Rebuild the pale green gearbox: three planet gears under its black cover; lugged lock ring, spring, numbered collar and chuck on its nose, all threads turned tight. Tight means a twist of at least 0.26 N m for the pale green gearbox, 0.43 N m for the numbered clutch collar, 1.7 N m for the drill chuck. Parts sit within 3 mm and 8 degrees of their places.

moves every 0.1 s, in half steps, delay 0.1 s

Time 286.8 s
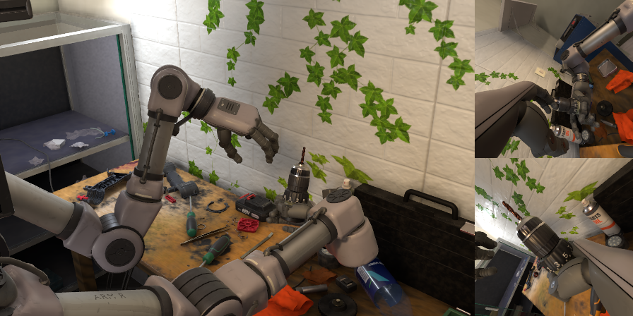C525 R515638481408508538539528588001t529560604i526608622m505543611r489554622l460602603e486623389 L508610485537589525412525540056t515489624i524418625m505418625r489460566l473462559e441635449

L512512489523520477500
L512514492523520477500
L512512492523520477500
L513512491523520477500
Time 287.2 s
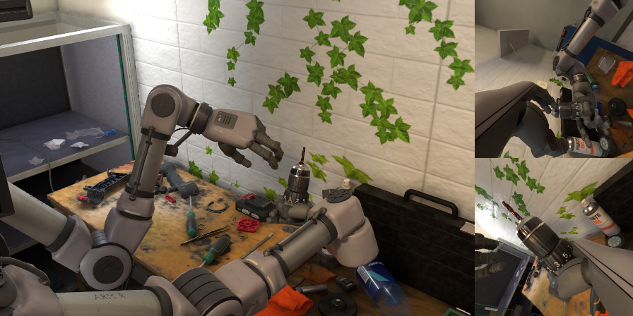C525 R515638481408509538539528588001t529560604i526608622m505543611r489554622l460602603e486623389 L511612484555576533424530557056t515489624i524418625m505418625r489460566l473462559e436641445

L513514491524520476500
L513514491521520476500
L513514491523520477500
L512514492524520476500
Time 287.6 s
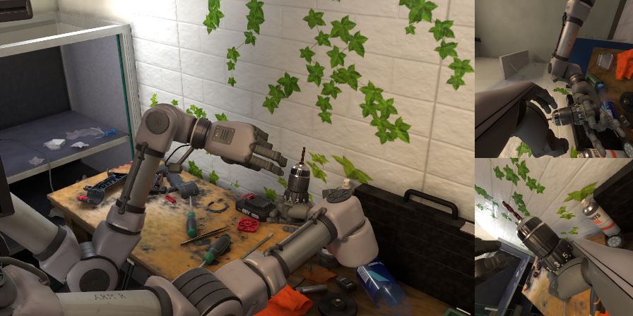C525 R515638481408509538539528588001t529560604i526608622m505543611r489554622l460602603e486623389 L514614481572559536439531573056t515489624i524418625m505418625r489460566l473462559e429647443

L512514492523520477500
L513514494523520477500
L515512492523520477500
L513510494520518480500
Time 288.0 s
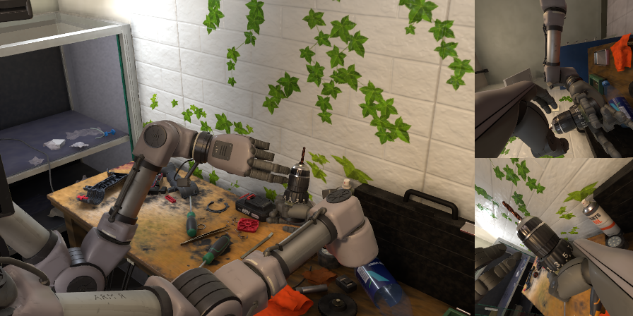C525 R515638481408509538539528588001t529560604i526608622m505543611r489554622l460602603e486623389 L518617480586539533456525586056t515489624i524418625m505418625r489460566l473462559e422652445

L512512495517514483500
L509508498512512487500
L506506498509508489500
hold
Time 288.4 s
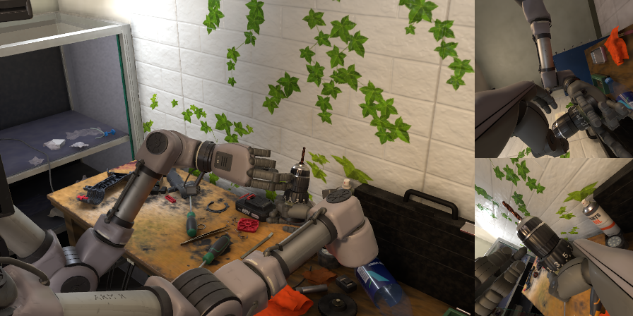C525 R515638481408509538539528588001t529560604i526608622m505543611r489554622l460602603e486623389 L520618478593525527467519593056t515489624i524418625m505418625r489460566l473462559e417654448

L502500499502502499500
hold
hold
hold
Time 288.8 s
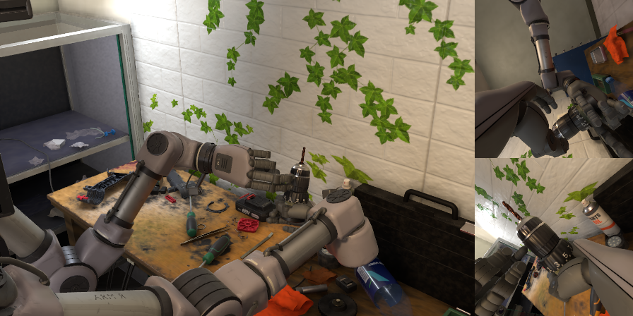C525 R515638481408509538539528588001t529560604i526608622m505543611r489554622l460602603e486623389 L520618478594523527469518593056t515489624i524418625m505418625r489460566l473462559e416654449

Lt500503500i500497501m500499500r500500501
Lt500510501i501490502m500493501r500502513l501502506
Lt500518500i502482500m500484501r500489539l500499527
Lt500519498i502483498m500480500r497453553l496475546
Lt500513498i501489498m500484499r495436539l489443538
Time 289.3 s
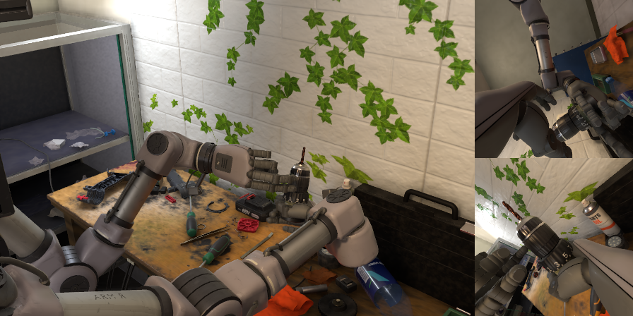C525 R515638481408509538539528588001t529560604i526608622m505543611r489554622l460602603e486623389 L520618478594523527469518593084t515503625i525402626m505406626r489457596l474464579e416654449

Li501495499r496454514l488442515
Lr498476499
Lr499490498l497485494
L503500503
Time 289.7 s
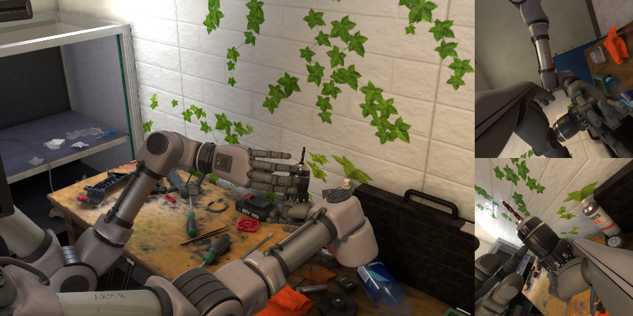C525 R515638481408509538539528588001t529560604i526608622m505543611r489554622l460602603e486623389 L520618478594523527469518593096t515512623i526395624m505394625r484398622l461403606e416654449

L515504505
L529508509
L543510513497500500500
L553514515
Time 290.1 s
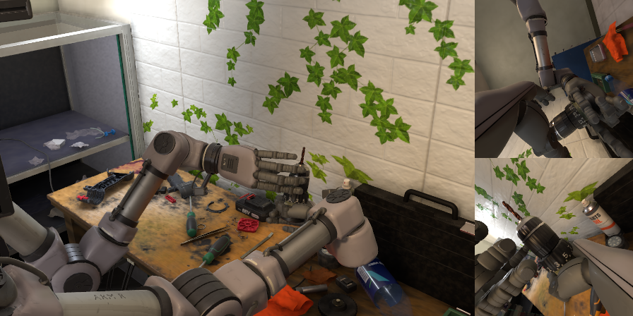C525 R515638481408509538539528588001t529560604i526608622m505543611r489554622l460602603e486623389 L524619480594523527469519593096t515512623i526395624m505394625r484394622l460398603e418653449

L556514515497498500500
L554514516497498500500
L543512513
L533508511
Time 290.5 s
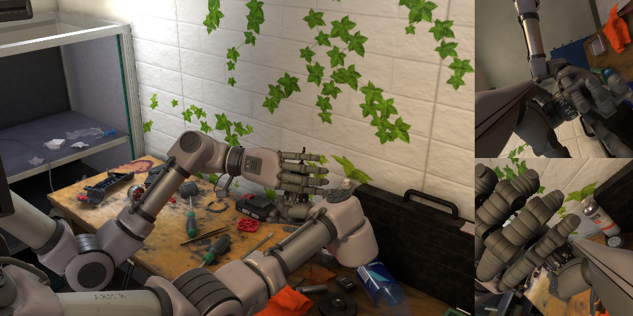C525 R515638481408509538539528588001t529560604i526608622m505543611r489554622l460602603e486623389 L536622483593524527468521593096t515512623i526395624m505394625r484394622l460398603e425648451

L522506507
L515504505
L514504504
L514502504
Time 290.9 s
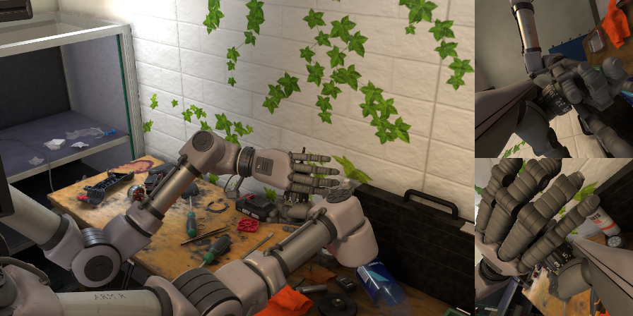C525 R515638481408509538539528588001t529560604i526608622m505543611r489554622l460602603e486623389 L541624484593524527468521593096t515512623i526395624m505394625r484394622l460398603e428646453

L508502503
L504500502
hold
L500500500
Lt512491501m500508500r501506500
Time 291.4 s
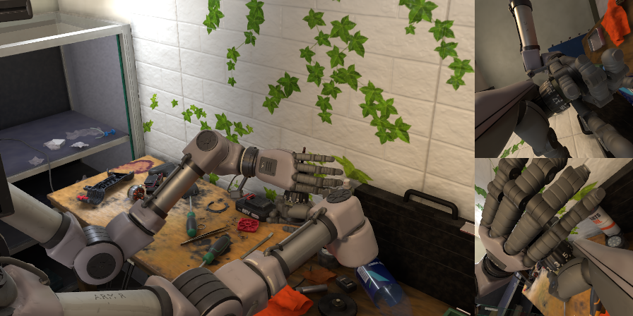C525 R515638481408508538539528588001t529560604i526608622m505543611r489554622l460602603e486623389 L542624485593524527468521592096t515512623i526395624m505394625r484394622l460398603e429645453

Lt517481502i500499500m500518501r501515502
Lt512467502m500518501r502518502
Lt504462499m500512502r502518501
Lt501458492i500498499m500513501r502518499
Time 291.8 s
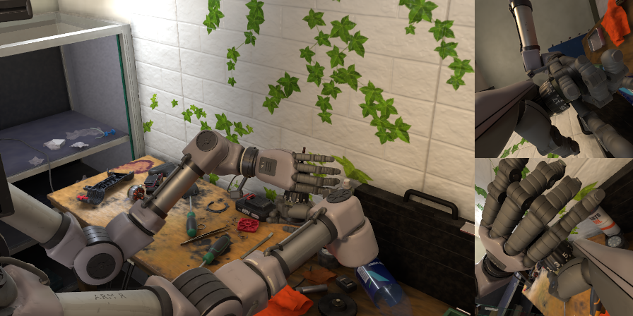C525 R515638481408508538539528588001t529560604i526608622m505543611r489554622l460602603e486623389 L542624485593524527468521592075t530493626i526395625m505410626r485408623l460398603e429645453

Lt501459483m500513500r501517499
Lt501463478m500514500r501515499
Lt500468472i500496499m500513499r501513498
Lt500474468m500513498r501513498
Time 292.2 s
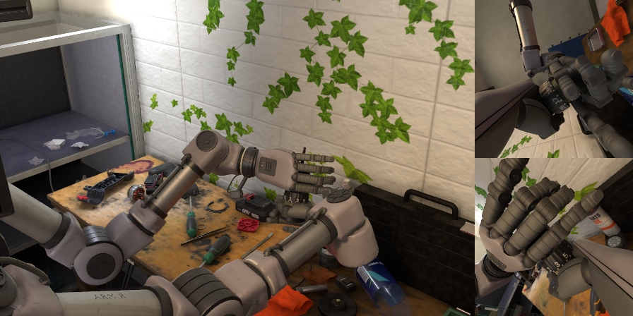C525 R515638481408508538539528588001t529560604i526608622m505543611r489554622l460602603e486623389 L542624485593524527468521592015t531441611i526397625m505426627r487430623l460398603e429645453

Lt500478467i501492497m500513497r501513497
Lt499480466i501493497m500513497r501512497
Lt499482471i500498499m500512497
Lt499482472i500503501m500507498
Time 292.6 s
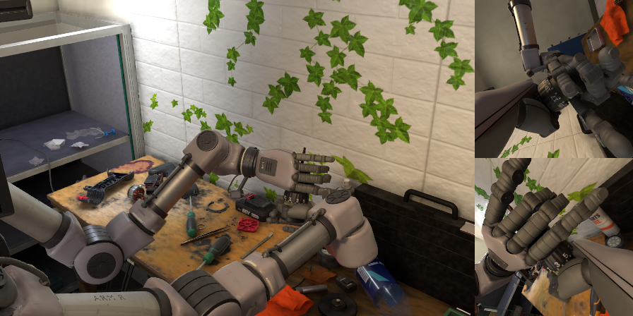C525 R515638480408509539540528587001t529560604i526608622m505543610r489554622l460602603e486624389 L542624485593523527468520593002t531432599i527389622m505443624r489447619l460398603e429645453

Lm500510493r501509494
Li500498499m500515490r501514491
Li501493497m500514489r501514490
Lt500482473m500513488r501513489
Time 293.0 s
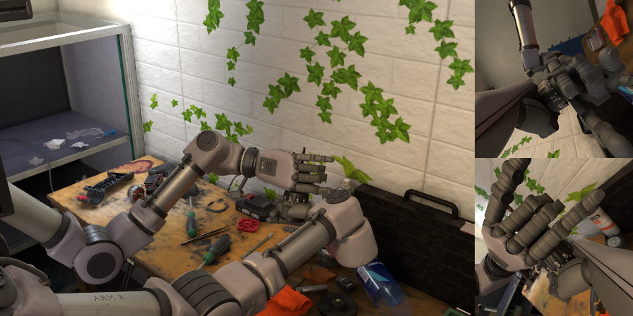C525 R515638481408509539540528587001t529560604i526608622m505543610r489554622l460602603e486624389 L542624485593523527468520593000t530432598i526394624m505456617r490458613l460398603e429645454

R501498502499498498500 Li501495498m500512488r501512488
Rm500496497 Lm500511487r501511488
Rm500494495 Lm500510487r501510487
Rt500511490m500493494 Lm500509487r501509487
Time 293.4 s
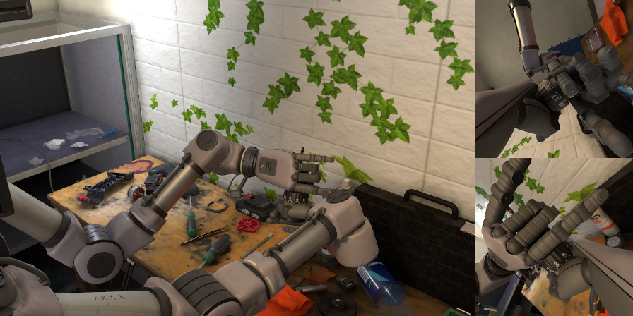C525 R515638480408509539539528587001t528559605i526608622m505542610r489554622l460602603e486624389 L542624485594524526469520593000t531433598i527389622m505467606r490471601l460398603e429645454

Rm500493494 Lm500508487r500508487
Rm500494495
Rm500495495 Lm500505490r500502493
Lt498481475m500506487r500501493
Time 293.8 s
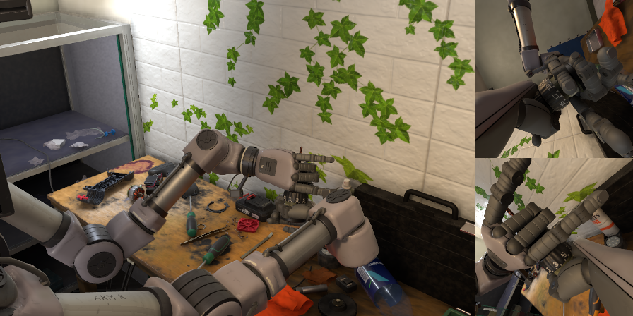C525 R516638480408509539540528587000t528558605i526608622m505538606r489554622l460602603e486624389 L542624485593524526469519593000t532433596i527388622m505471595r491477590l460398603e429645454

Lm500506486r500501492
Lt497481477m500502492r500502491
L502498496496498498500m500504488r500503490
Lm500505487r500503489
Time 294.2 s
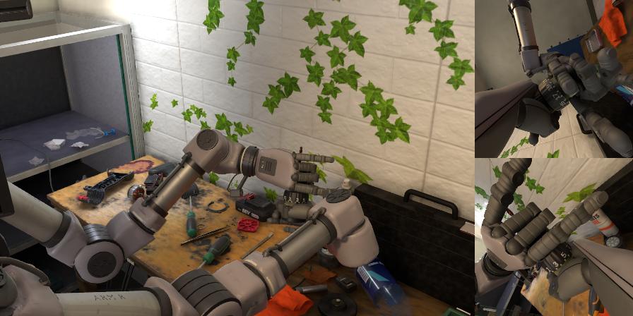C525 R516638480408510539540528587000t528558605i526608622m505538604r489554622l460602603e486624389 L542624485593524526469519593000t530433595i527388622m505470589r491476583l460398603e429645454

Lm500504487r500503487
Lm500504487r500503487
Lm500503487r500503487
Lm500503488r500502488
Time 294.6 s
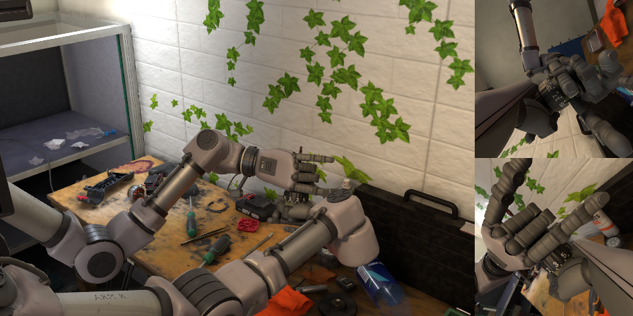C525 R516638480408510538540528588000t528558605i526608622m505538604r489554622l460602603e486623389 L542624485593525526469520593000t528433595i527388622m505469582r490475576l460398603e429645454

hold
hold
hold
L503498495496508495500
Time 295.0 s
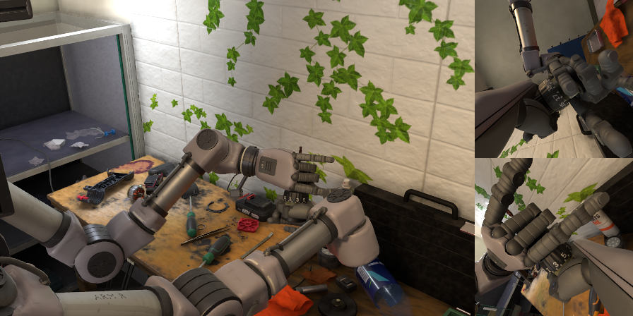C525 R516638480408510538539528588000t528558605i526608622m505538604r489554622l460602603e486623389 L542624485593525526469520593000t528433595i527388622m505468581r490473573l460398603e429644454

L503496492495516491500
L503496492494520490500
L503496492494522490500
L504496489494522490500
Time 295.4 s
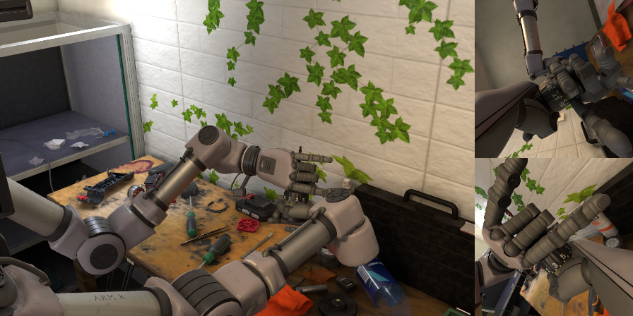C525 R516638481409510540541528587000t528558605i526608622m505538604r489554622l460602603e486624389 L543624484596522515480523595000t528433595i527388622m505469581r490474573l460398603e429643459

L502496487494524490500
L502496487492526491500
L501496489492526491500
L501496489492528488500
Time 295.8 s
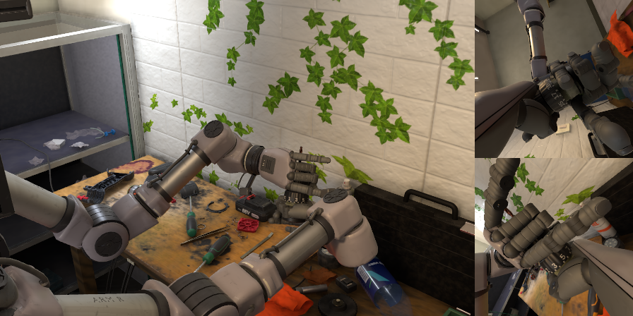C525 R516638481410511541543528586000t528558605i526608622m505537604r489554622l460602603e485625389 L543624482598519500495526597000t528433595i527388622m505469580r490474572l460398603e430640464

L499496487492528488500
L499496490492524491500
L498496491492520491500
L498496491493516492500
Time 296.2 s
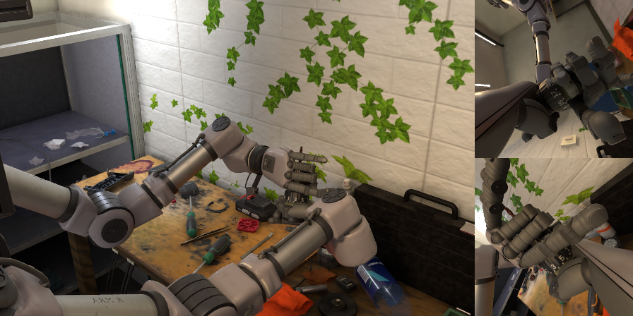C525 R516638481410512542543528586000t528559605i526608622m505536603r489554622l460602603e484626389 L543623480598515486509528595000t528433595i527388622m505469580r490474572l460398603e432635469

hold
hold
L499498493495514494500
L498496491493520492500
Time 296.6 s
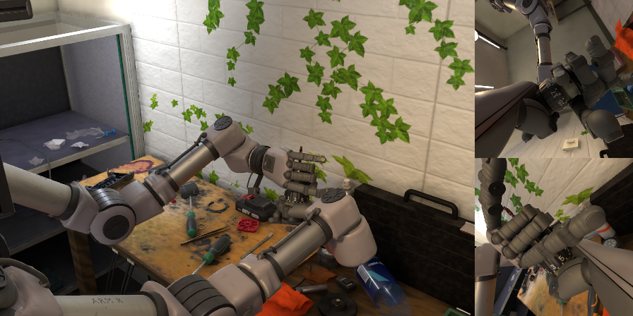C525 R516638481410512542544528585000t528559605i526608622m505536603r489554622l460602603e484626389 L543623479598513483512529595000t527433595i527388622m505469580r490474572l460398603e433634470

L498496491495524491500
L496496490495524491500
L496496490493522492500
L495496491493520492500
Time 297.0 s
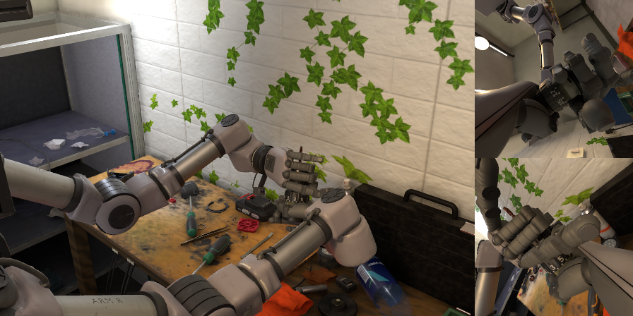C525 R516638481410512543544528585000t528559605i526608622m505536603r489554622l460602603e484626389 L543622478596510473523530593000t527433595i527388622m505470579r490474571l460398603e435630473

Rm500497497 L496496493
Rt500508493m500495494
Rm500495493
Rm500495494
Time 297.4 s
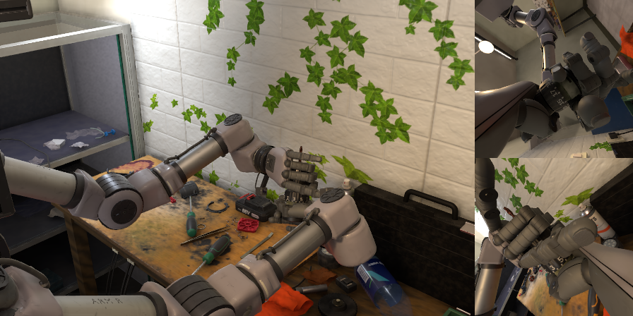C525 R516638481410512543544528585000t528558606i526608622m505534600r489554622l460602603e484626389 L543622477595509470526530592000t527433595i527388622m505470579r490474571l460398603e436627474

Rm500496495 L498498494496512495500
Rm500496495 L498498494495518494500
L496496493493522492500
L495496491493522492500
